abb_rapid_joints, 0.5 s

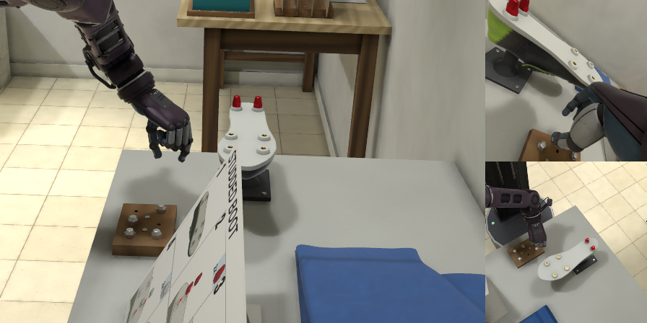R joints 106 28 -135 119 -135 66 -56, 483 -104 922, 0 0 -100, 97 -26 0, 17, tips 12 19 104, 13 60 106, 5 37 62, -8 33 55, -18 34 49. Torso joints 696. Base. Camera 583 -1344 1499, 2 90 -43, 100 0 4
MoveAbsJ [106.2,28.2,-134.8,119.2,-135.4,66.2,-56.2], vmax, fine, tool0;
g_MoveTo 17.0;
Set_thumb [12.3,18.8,104.3];
Set_index [13.0,59.9,105.7];
Set_middle [5.4,36.8,61.9];
Set_ring [-8.2,33.5,55.4];
Set_little [-18.4,33.5,49.1];
Set_torso [696.2];
Set_base [0.0,0.0,0.0];

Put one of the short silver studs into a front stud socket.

MoveAbsJ [93.1,35.0,-131.4,117.7,-149.1,66.4,-61.5], vmax, fine, tool0;
Set_thumb [12.0,18.8,104.3];
Set_index [12.9,59.7,105.7];
Set_middle [5.4,37.0,61.9];
Set_ring [-8.2,33.7,54.8];
Set_little [-17.4,32.5,49.9];
Set_torso [692.6];
Set_base [-0.2,-0.1,0.0];
